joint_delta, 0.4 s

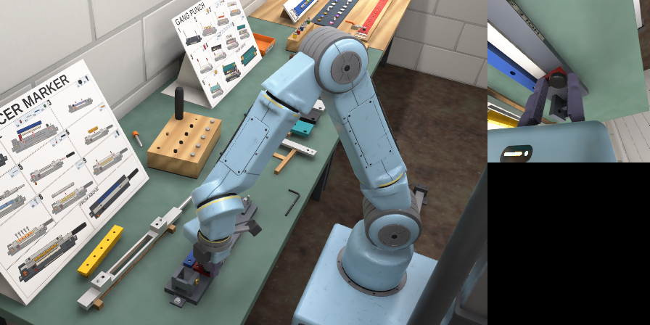R joints -18 25 28 125 -31 40 -18, 361 256 901, 0 -1 -100, -93 37 0, 30. Torso joints 474. Base. Camera 85 862 1717, 28 -73 -62, -90 -42 9

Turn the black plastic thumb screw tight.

R621520630516404517044500 B500500500
